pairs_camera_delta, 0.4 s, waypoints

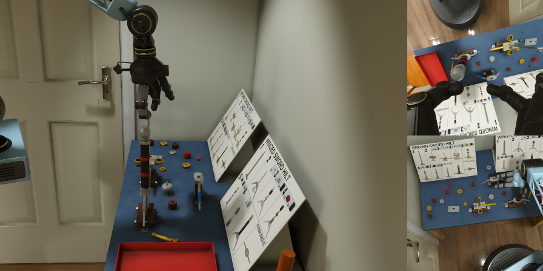R -162 -70 1317, 3 91 42, 21 -41 89, 45, tips 0 -35 158, 30 124 157, 0 33 160, -30 123 159. Camera 791, 4 -93 -37

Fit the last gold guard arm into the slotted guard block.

position x=+43 y=+87 z=-65 rotation rx=+0.2 ry=+9.5 rz=+7.0 grip=+1 thumb thumb_x=+0 thumb_y=-2 thumb_z=+0 index index_x=+0 index_y=+0 index_z=+1 middle middle_x=+0 middle_y=+1 middle_z=+1 ring ring_x=+0 ring_y=+3 ring_z=-3
